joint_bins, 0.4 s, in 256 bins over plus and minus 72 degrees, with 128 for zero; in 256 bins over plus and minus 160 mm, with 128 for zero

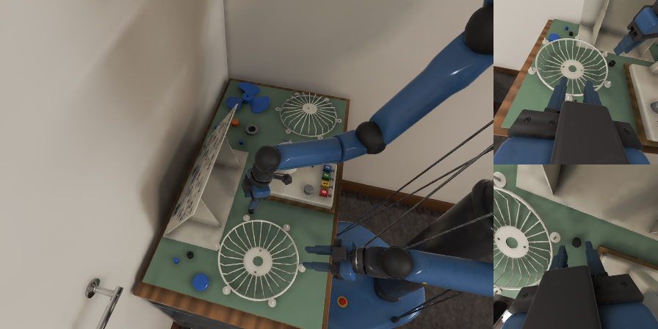R joints -30 25 73 0 -86 0, 557 61 904, 17 10 -98, 50 -87 0, 36. L joints 1 -46 127 0 -20 1, 346 220 952, 87 1 -50, 2 -100 0, 34. Torso joints 766. Base. Camera 449 524 1806, 15 -55 -82, -97 -26 0

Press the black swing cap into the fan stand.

128 128 125 128 130 128 98 128 128 128 129 128 127 93 128 128 128 128
